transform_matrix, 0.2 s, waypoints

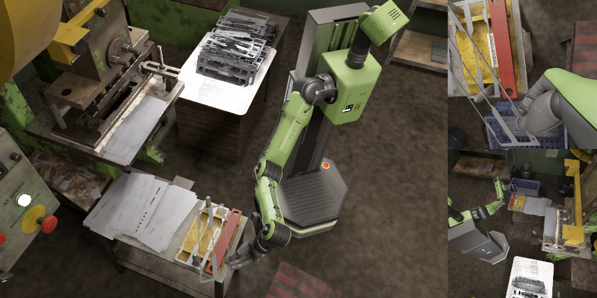R 503 -595 786, 10 -92 -39, -20 36 -91, 0, tips 14 42 124, 19 54 125, 3 50 125, -12 45 119. Base. Camera 910 -744 1978, -58 17 -79, 27 96 1
matrix: -0.976 -0.195 0.098 0.503 -0.165 0.365 -0.916 -0.595 0.143 -0.910 -0.388 0.786; gripper: 0.000; thumb: 0.014 0.042 0.124; index: 0.019 0.054 0.125; middle: 0.003 0.050 0.125; ring: -0.012 0.045 0.119
base: 0.000 0.000 0.000

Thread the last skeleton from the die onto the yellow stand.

matrix: -0.988 -0.144 -0.050 0.475 -0.010 0.384 -0.923 -0.620 0.152 -0.912 -0.381 0.781; thumb: 0.016 0.069 0.111; index: 0.020 0.035 0.115; middle: 0.004 0.043 0.122; ring: -0.011 0.044 0.119
